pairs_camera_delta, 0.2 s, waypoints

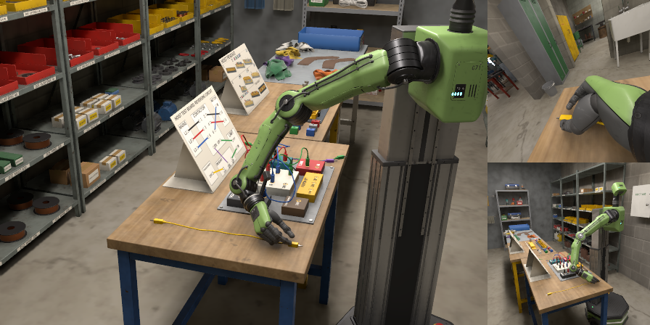R 132 220 1641, 79 61 1, -28 38 -88, 13, tips 15 27 124, 15 67 125, 6 44 74, -10 40 66. Base. Camera 1676, 1 -92 -40

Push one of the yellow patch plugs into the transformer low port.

position x=+1 y=+5 z=+0 rotation rx=+0.0 ry=-0.4 rz=+1.0 grip=+1 thumb thumb_x=+1 thumb_y=+0 thumb_z=+0 index index_x=+0 index_y=+0 index_z=+0 middle middle_x=+0 middle_y=+0 middle_z=+0 ring ring_x=+0 ring_y=+0 ring_z=+0 | base forward=+0 left=+0 turn_left=+0.0
